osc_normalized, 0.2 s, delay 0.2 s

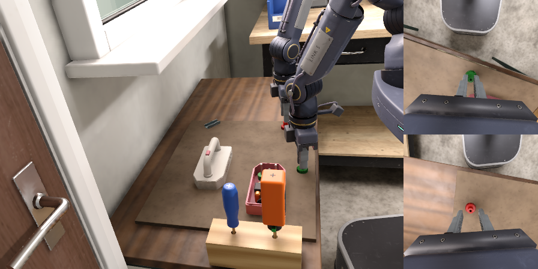R 414 -204 61, 0 0 -100, 0 100 0, 36. L 416 32 43, 0 0 -100, 0 100 0, 14. Camera 611 809 625, 7 -86 -51, -99 0 -14

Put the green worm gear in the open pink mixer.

[0.000, 0.000, 0.000, 0.000, 0.000, 0.000, 0.34, 0.009, 0.004, 0.079, 0.000, 0.000, 0.000, 1.00]
